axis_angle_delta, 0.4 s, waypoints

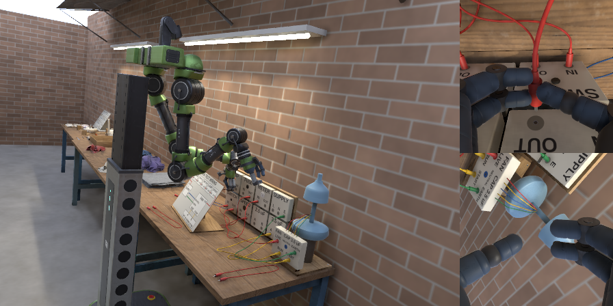R 360 -507 419, 75 1 -66, 47 69 55, 25, tips 0 -21 130, 12 20 131, -12 20 131. L 544 25 182, 9 0 -100, 10 100 1, 2, tips 0 9 126, 12 -11 130, -12 -11 130. Base. Camera -603 -1693 808, 54 82 -19, 84 -52 13

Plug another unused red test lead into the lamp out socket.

right position: 0.0 0.0 0.0; gripper: 2.4; thumb: 0.0 -0.1 0.0; index: 0.0 0.0 0.0; middle: 0.0 0.0 0.0
left position: 1.8 0.1 0.1; rotation: 0.04 0.98 -0.18 1.0; gripper: 0.0; thumb: 0.0 -1.2 -0.8; index: 0.0 1.2 -0.7; middle: 0.0 1.3 -0.8
